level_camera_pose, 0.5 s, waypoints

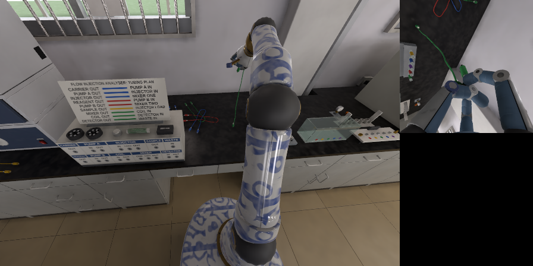R 199 286 716, 0 71 71, 0 -71 71, 13, tips 0 29 103, 7 -2 126, -6 4 127. Base. Head -5 47. Camera 749, 0 73 68, 100 0 0
R550571429500571571500429571013t500500500i500500500m500500500 B500500500 E500500

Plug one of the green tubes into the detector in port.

R523592401474587543456450574013t500500498i486501488m514497488
